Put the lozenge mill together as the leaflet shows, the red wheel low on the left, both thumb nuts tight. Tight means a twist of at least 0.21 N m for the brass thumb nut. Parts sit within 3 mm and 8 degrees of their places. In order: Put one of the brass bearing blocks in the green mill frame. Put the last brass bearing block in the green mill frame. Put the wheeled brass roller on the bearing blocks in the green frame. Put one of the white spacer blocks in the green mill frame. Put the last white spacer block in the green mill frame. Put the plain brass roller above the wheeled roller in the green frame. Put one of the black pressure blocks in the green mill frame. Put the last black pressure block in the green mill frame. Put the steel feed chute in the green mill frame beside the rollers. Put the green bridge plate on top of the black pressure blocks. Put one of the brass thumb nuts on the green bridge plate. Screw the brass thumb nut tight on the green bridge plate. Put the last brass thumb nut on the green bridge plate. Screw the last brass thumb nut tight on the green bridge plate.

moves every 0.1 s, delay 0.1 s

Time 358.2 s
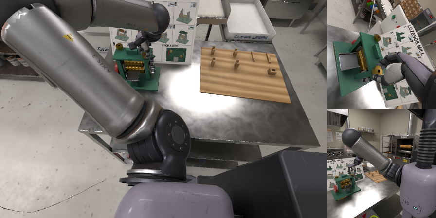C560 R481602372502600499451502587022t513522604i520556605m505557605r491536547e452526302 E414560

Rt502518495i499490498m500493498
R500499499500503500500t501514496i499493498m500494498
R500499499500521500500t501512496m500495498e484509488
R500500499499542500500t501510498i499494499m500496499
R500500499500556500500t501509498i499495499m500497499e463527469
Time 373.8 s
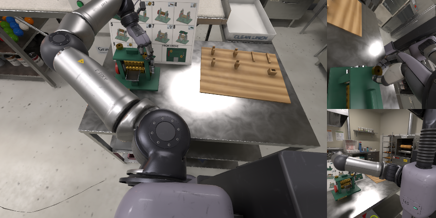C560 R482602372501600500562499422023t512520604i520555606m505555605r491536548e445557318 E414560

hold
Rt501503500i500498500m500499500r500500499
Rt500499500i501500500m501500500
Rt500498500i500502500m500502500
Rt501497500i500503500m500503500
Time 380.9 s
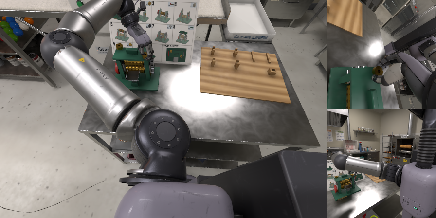C560 R482602372500600500563499422025t513519604i520557606m505558606r491536548e445557318 E414560

Rt500494500i500507500m500507500r500499501
Rt500497500m500505500r500499504
Rr500498505
Rr500499505
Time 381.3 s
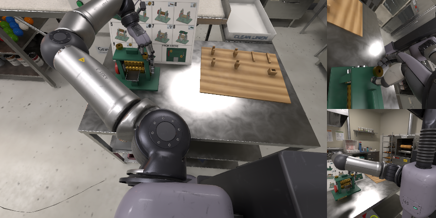C560 R482603372500600500563500422037t512515604i520563606m505564606r491535550e445557318 E414560

Rm501500499r500499504
R500499499501490500500
R500499499501469500500
R499499499501449500500
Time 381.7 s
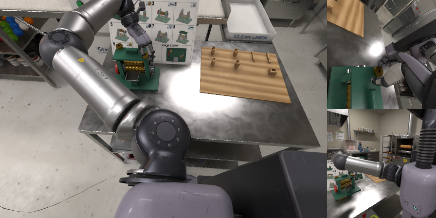C560 R482603372500600500567500426037t512514604i520564606m505564605r491534555e445556317 E414560

R499499498500437500500
R500498498500432500500
R501498498500430499500
R501499499501429499500e493466453
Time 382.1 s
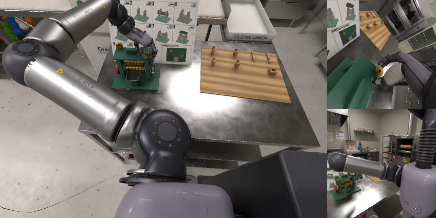C560 R482603373499600500599501487037t513514604i520564606m506564605r491534555e437553305 E414560

R500498499501429499500
R500498499501430499500
R500498498501432499500
R501498498502434500500e578415501
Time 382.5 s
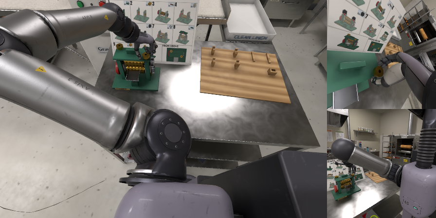C560 R482603373499600499577502563037t513514604i520564605m506564605r491534555e438538291 E414560

R501498498502437500500
R501498499502441500500
R500499499502454499500e600462518
R499500499501469500500
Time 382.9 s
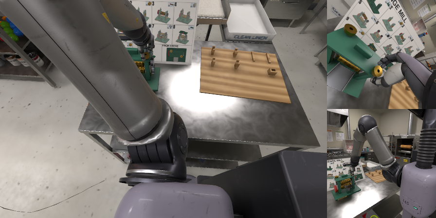C560 R482602373500600499517501599037t513514604i520564606m506564605r491534555e468511293 E414560

R499500497499481499500e525496506
R498500498500486499500e504500503
R498498500501487500500e499501502
R499498501502487500500e503500503
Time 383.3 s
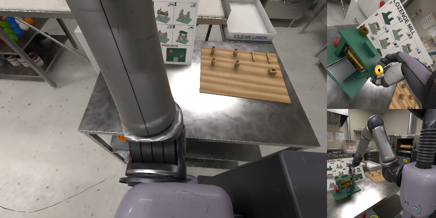C560 R482603372500600499493501600037t513514604i520564606m506564605r491534555e484507296 E414560

R500498501501487500500e505500504
R500499500501487500500e504501504
R500499499500487500500
R500499499500488500500e502501504
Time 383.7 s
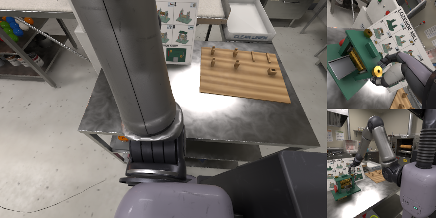C560 R481603372500600500478500598037t513514604i520564605m506564605r491534555e484507297 E414560

R500499499500488500500e500501505
R500499499500486500500e498502506
R500499499500483500500t500501500i500499500e496504508
R499499499500484500500t500505500i500494500m500496500e493505507
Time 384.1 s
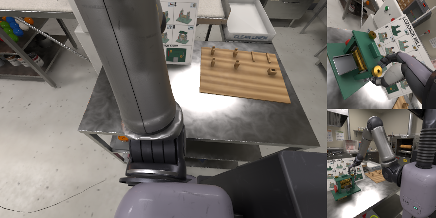C560 R482603372500600500464500593037t513514604i520564606m506564605r491534555e485507298 E414560

Re491504505
Rt500505500i500494500m500496500e489504503
Rt500504500i500496500m500496500e488504502
R500499499500514500500t500501500m500496500e464509495
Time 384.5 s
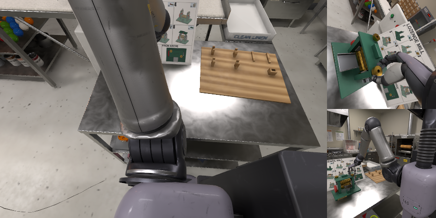C560 R482603372500600500453500588027t513519604i520558606m506560605r491534555e482508300 E414560

R500500499500536500500t501508498i499495498m500497499e435519484
R499500499500551500500t502523492i498488496m499491496r500500498
R498500499501553500500t504534485i497483494m499487494
R499500500501550500500t505530487m499489495r500500497
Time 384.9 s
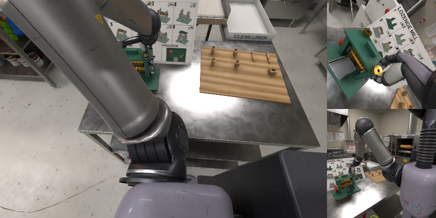C560 R482603372500600499490501600021t510522604i520556605m505556604r491534554e466513296 E414560

R500500500501549500500t507529488i498483494m500488496
R500500501500550499500t507526490i499484495m500489496r500500498
R499500501500552499500t506521493i499488497m500493498r500500498
R499500500500557499500t506516496i498491498m500495499r500500498e451593500
